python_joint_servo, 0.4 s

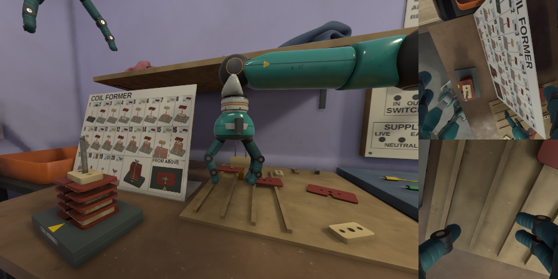R joints 107 52 -69 102 -89 92 -17, 493 -79 65, -3 1 -100, 2 -100 -1, 64, tips 0 -41 146, 12 40 147, -12 40 147. L joints 152 72 -88 67 -68 110 -10, 563 292 400, 14 -5 -99, 75 -64 14, 126, tips 0 75 145, 12 -74 147, -12 -74 147. Torso joints 358. Base. Head -3 6. Camera 184 -6 183, 99 -6 -10, -6 -100 0
right.servo_j([1.875, 0.903, -1.198, 1.784, -1.555, 1.607, -0.295])
right.gripper.move(0.064)
right.move_thumb(0.000, -0.041, 0.146)
right.move_index(0.012, 0.040, 0.147)
right.move_middle(-0.012, 0.040, 0.147)
left.servo_j([2.651, 1.262, -1.538, 1.171, -1.196, 1.912, -0.169])
left.gripper.move(0.126)
left.move_thumb(0.000, 0.075, 0.145)
left.move_index(0.012, -0.074, 0.147)
left.move_middle(-0.012, -0.074, 0.147)
torso.move(0.358)
base.move(0.000, 0.000, 0.000)
head.move(-0.060, 0.098)

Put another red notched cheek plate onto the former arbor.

right.servo_j([1.853, 1.012, -1.208, 1.716, -1.551, 1.577, -1.023])
right.gripper.move(0.065)
right.move_thumb(0.000, -0.042, 0.146)
right.move_index(0.012, 0.039, 0.147)
left.servo_j([2.657, 1.260, -1.537, 1.166, -1.197, 1.917, -0.170])
torso.move(0.356)
head.move(-0.061, 0.100)
